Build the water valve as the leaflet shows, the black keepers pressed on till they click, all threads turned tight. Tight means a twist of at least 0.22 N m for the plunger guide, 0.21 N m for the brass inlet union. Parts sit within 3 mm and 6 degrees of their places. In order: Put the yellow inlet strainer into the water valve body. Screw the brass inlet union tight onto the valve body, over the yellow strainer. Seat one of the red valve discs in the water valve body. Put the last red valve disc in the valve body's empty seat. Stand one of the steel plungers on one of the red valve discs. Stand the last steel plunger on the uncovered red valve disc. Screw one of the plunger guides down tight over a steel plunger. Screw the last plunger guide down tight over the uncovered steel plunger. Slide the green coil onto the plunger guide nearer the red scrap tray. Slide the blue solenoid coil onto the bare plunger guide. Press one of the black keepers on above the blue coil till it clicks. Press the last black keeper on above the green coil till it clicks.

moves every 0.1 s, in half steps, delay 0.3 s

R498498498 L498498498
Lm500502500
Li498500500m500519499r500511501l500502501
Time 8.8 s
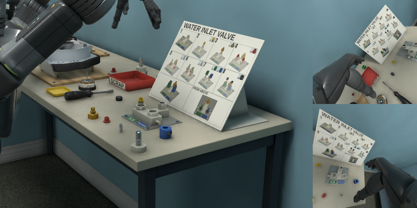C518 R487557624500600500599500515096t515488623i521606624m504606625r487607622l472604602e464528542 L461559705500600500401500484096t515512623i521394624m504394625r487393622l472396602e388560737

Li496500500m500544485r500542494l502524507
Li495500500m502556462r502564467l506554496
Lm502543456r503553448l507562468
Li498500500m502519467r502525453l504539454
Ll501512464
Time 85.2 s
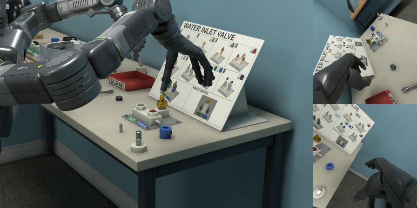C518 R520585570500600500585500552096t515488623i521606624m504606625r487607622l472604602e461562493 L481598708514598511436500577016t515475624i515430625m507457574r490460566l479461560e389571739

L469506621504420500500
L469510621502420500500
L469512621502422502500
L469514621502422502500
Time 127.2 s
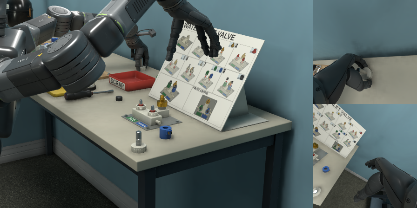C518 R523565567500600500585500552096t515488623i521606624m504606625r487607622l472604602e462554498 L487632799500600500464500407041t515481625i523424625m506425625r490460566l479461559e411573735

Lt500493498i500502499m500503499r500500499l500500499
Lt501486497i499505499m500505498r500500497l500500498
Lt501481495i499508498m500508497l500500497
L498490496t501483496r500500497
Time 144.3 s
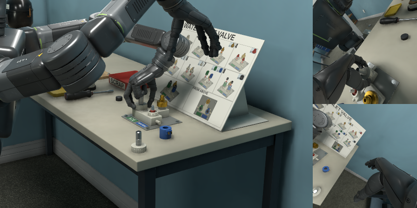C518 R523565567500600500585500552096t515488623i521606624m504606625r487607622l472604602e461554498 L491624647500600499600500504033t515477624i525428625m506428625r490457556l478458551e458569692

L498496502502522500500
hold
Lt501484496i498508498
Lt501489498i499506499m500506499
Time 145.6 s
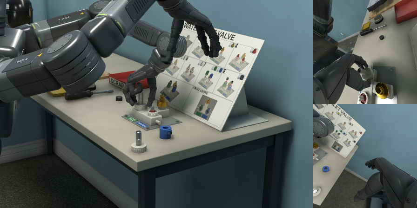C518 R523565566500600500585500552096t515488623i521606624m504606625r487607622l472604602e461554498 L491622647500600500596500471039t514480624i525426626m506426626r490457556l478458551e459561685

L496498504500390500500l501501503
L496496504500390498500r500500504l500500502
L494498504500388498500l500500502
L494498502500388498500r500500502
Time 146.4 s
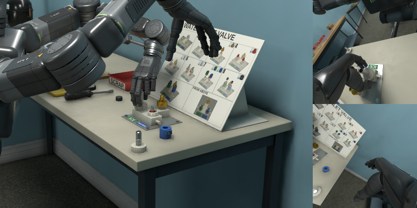C518 R523565567500600500585500552096t515488623i521606624m504606625r487607622l472604602e461554498 L491620648500600501525499597048t515485624i524422626m506421626r490459564l478461558e440560714

L496496496500418500500
L498498496500434500500r500501500
L498496498500448498500e489412446
L498498498500456500500e495422442
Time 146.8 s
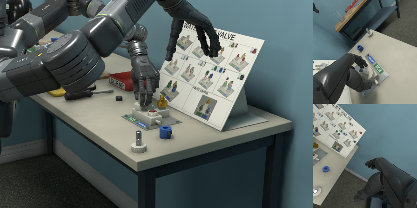C518 R523565567500600500585500552096t515488623i521606624m504606625r487607622l472604602e461554498 L491620648500600501454499589048t515485624i524422626m506421626r490459566l479461559e427549720

L496498500500456500500e497448456
L496498500500454500500e501476476
L498498500500452500500e508502496
L500498500500448500500e514522510
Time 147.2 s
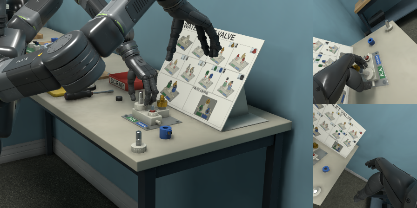C518 R523565567500600500585500552096t515488623i521606624m504606625r487607622l472604602e461554498 L491620647500600500422500563048t515485624i524422626m506421626r490460566l479461559e425532710

L498500500500430500500e530544517
L498498498500412498500e550556509
L500496498500398498500e566544479
L500498498500392500500
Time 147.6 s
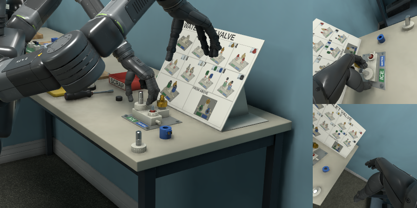C518 R523565567500600500585500552096t515488623i521606624m504606625r487607622l472604602e462554498 L490620647499600500406499533048t515485624i524422626m506421626r490460566l479461559e426531708

L498498496500388500500
L498498496502390500500e560484405
L498506500502390502500
L500512502500394502500e548510421
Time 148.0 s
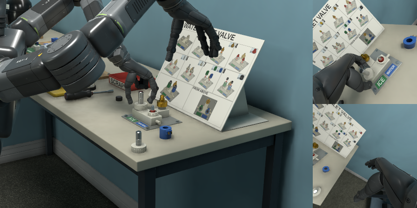C518 R523565567500600500585500552096t515488623i521606624m504606625r487607622l472604602e462554498 L491620647500600499407500464048t515485624i524422626m506421626r490460566l479461559e438539704

L498518502500426500500
L498516502502460500500
L498508504
L498502504500496500500
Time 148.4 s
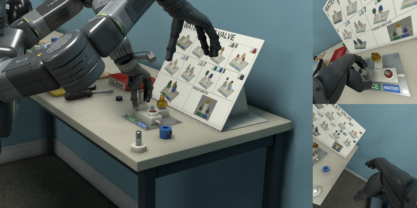C518 R523565566500600500585500552096t515488623i521606624m504606625r487607622l472604602e461554498 L491621646500600500452500413048t515485624i524422626m506421626r490460566l479461559e449539686

L496498502
hold
Lt500497500i500503500m500504500
L500498502500502500500t500495500i500505500m500506500
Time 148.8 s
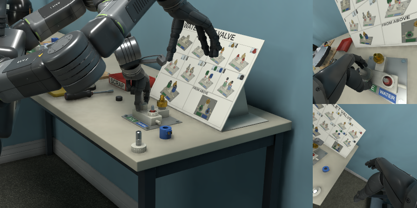C518 R523565567500600500585500552096t515488623i521606624m504606625r487607622l472604602e462554498 L491624647500600500477500403048t515485624i524422626m506421626r490460566l479461559e451540683

L500498502500504500500t500495500i500505500
L498498502498508500500t500495500i500506500m500506500
L496498502498510500500t500496500i500506500m500506500
L496498502500514500500t500496500i500506500m500506500
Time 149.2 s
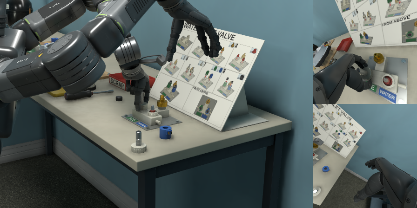C518 R523565566500600500585500552096t515488623i521606624m504606625r487607622l472604602e461554498 L491624646500600500477500403046t515484625i524423626m506423626r490460566l479461559e451540683

L498498500500518500500t500496499i499502499m500502498
L498498498500532500500t500489498i499504499m500504498r500499498l500500498
L496498498500548500500t500483496i499507498m500507497r500500497
L496498500498574500500t500483496i499509498m500509497l501500497e471494549
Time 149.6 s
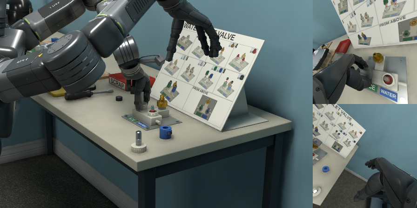C518 R523565566500600500585500552096t515488623i521606624m504606625r487607622l472604602e461554498 L491624647500600500470500405035t516480625i524429626m506429626r490460566l479461559e451540684

L496498500498596500500t500483496i499511498m500510497r500500497
L494498502498608498500r500500497l501499498e446506587
L494498502498608498500l500500498
L496498502500608500500r500500497l500500498e436526591
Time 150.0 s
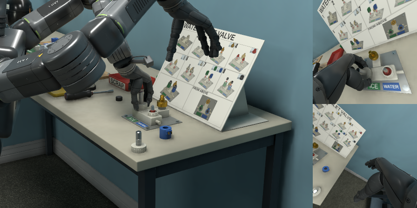C518 R523565566500600500585500552096t515488623i521606624m504606625r487607622l472604602e461554498 L491624646499600500438500421034t515477624i524429626m506429626r490460563l479461557e447539690

L496498502500606500500
L496498502498596500500r500499497l500499498e450546569
L496498504498584500500
L498498502498574500500
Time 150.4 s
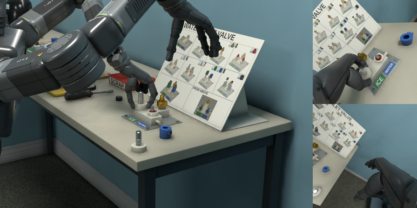C518 R523565567500600500585500552096t515488623i521606624m504606625r487607622l472604602e461554498 L491624647500600500401500488033t515477624i524429626m506429626r490460560l479460555e435542709

L498498502500568500500r500499498l500499498e487534526
L498498502500566500500e499566528
L498498502498568502500e507584528
L498498504498570502500t500484496r499498499
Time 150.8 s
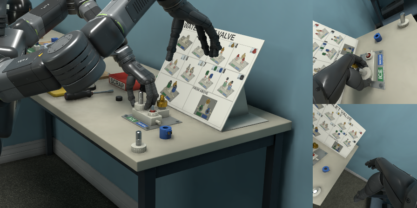C518 R523565567500600500585500552096t515488623i521606624m504606625r487607622l472604602e461554498 L491624647500600500413500550033t515477624i524429626m506429626r490459558l479459553e427549720

L498498504500578502500e526564499
L498498504500588500500
L500498504500598502500
L500498504500606502500e569530450
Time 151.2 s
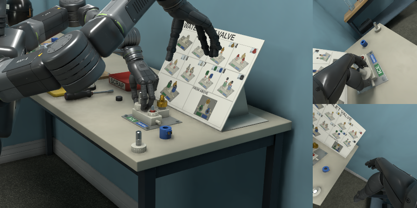C518 R523565567500600500585500552096t515488623i521606624m504606625r487607622l472604602e461554498 L491624647500600500447500585033t515477624i524429626m506429626r490458556l478459551e428563725

L500498502500608502500
L500498502500610500500e576512426
L500498502500610500500e570500420
L500498502502610500500e564488415
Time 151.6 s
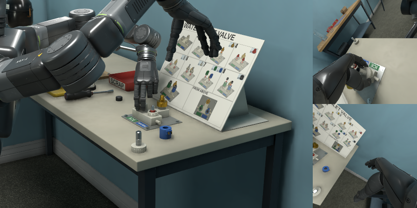C518 R523565566500600500585500552096t515488623i521606624m504606625r487607622l472604602e461554498 L491624647500600500513500599033t515477624i524428626m506428626r490457556l478459551e438573719

L500498502502612500500
L500498500502610500500e550486417
L500498500502610500500e538454419
L500498500504612500500e524432423
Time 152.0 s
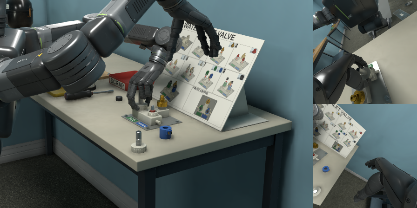C518 R523565567500600500585500552096t515488623i521606624m504606625r487607622l472604602e461554498 L491624647501600499580500560033t515477624i524429626m506428626r490457556l478459551e452574704

L498498500504610500500e513442440
L498498502502600500500e507460458
L498498502502562500500
hold
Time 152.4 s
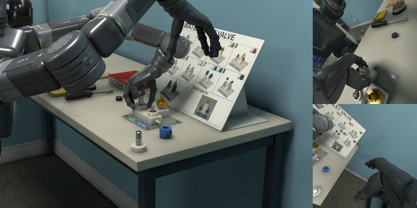C518 R523565567500600500585500552096t515488623i521606624m504606625r487607622l472604602e461554498 L491624647500600499599500485033t515477624i524429626m506429626r490457556l478459551e459566689

hold
hold
L498496502500498500500t500489498i499507498m500507498
L498496502500494500500t500497500i500502500m500502500
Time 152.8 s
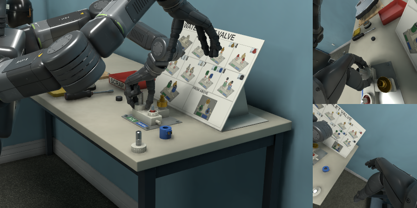C518 R523565566500600500585500552096t515488623i521606624m504606625r487607622l472604602e461554498 L491624647499600500581500441033t515477624i524429626m506429626r490457556l478459551e460561683

L498492502500478500500t500501500i500499500m500499500
L500486500500458498500i500498500m500499500e498498504
L500480500500428498500t501501500i500498500m500498500e494498514
L500478502500404500500t501502500i500498500m500498500e487500530
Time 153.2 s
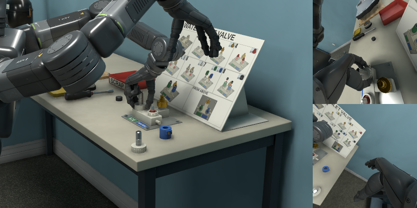C518 R523565566500600500585500552096t515488623i521606624m504606625r487607622l472604602e461554498 L491624647499600500582501443034t514478624i524429626m506429626r490457556l478459551e460561683

L500486504500392500500t500506500i499494500m500495499r500501502l500501501e483504544
L498494506500390500500i499495499r500502504l500501503e475504559
L496498504500388500500t500504500m500497499r501503505
L496496504500388500500r500501506l501501506
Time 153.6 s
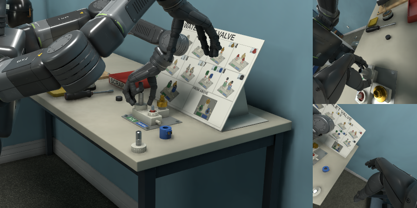C518 R523565566500600500585500552096t515488623i521606624m504606625r487607622l472604602e461554498 L492621646500600500599500488038t515479624i525426626m506426626r490457556l478459551e458560687

L494498504500388498500
L494498502498390498500r500500504
Re502500502 L494498502498390498500l500500502e428486574
L496498502500390498500r500500502
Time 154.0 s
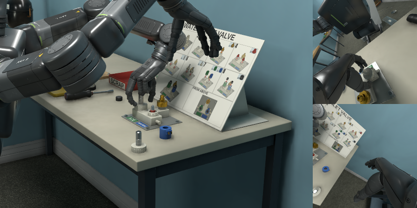C518 R523565567500600500585500552096t515488623i521606624m504606625r487607622l472604602e461554498 L492621647499600501578500563048t515484624i524421625m506421625r490460561l478460555e451561701

L496498500500394498500e433460541
L494498498500398498500i500501500r500500501
L494496498500408500500l501501501e452440507
L496496498498416500500
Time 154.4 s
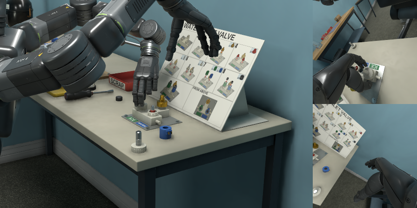C518 R523565567500600500585500552096t515488623i521606624m504606625r487607622l472604602e461554498 L491620648500600501508499600048t515485624i524421625m506422625r490460565l478460559e436558717

L498498496498434500500
L498498496500448498500
L498498498500454500500e495422442
L496498500500456500500e497446454
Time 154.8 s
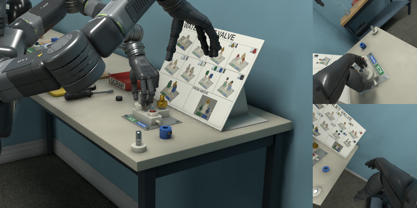C518 R523565567500600500585500552096t515488623i521606624m504606625r487607622l472604602e462554498 L491621647499600500443499582048t515485624i524422625m506422625r490460566l479461560e426546719

L496498500500454500500e501476476
L498498500500452500500e508502496
L500496500500448500500e514522510
L498498500500432500500e528544517
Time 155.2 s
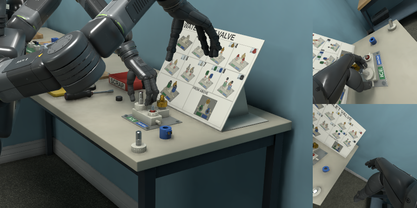C518 R523565566500600500585500552096t515488623i521606624m504606625r487607622l472604602e462554498 L491621647500600500418500558048t515485624i524422625m506422625r490460566l479461560e424530708

L498498500500414500500e546554507
L500498498500398500500
L500498498502392500500
L498496496502390500500
